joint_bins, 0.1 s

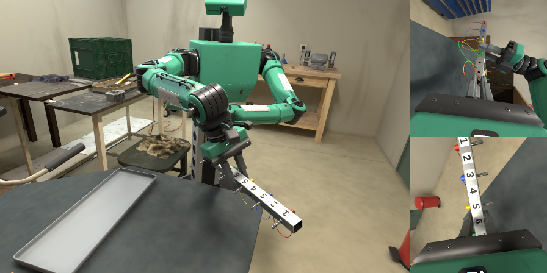R joints 90 29 -86 44 106 -76 4, 839 -283 152, 20 37 -91, 19 -92 -34, 25. L joints 67 -9 -81 75 -8 -58 149, 701 -280 159, 89 -41 -21, 6 -33 94, 9. Torso joints 574. Camera 1322 -560 501, -86 32 -40, 33 94 5

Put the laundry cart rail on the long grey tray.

128 128 128 128 128 128 128 0 128 129 128 130 128 127 128 0 128
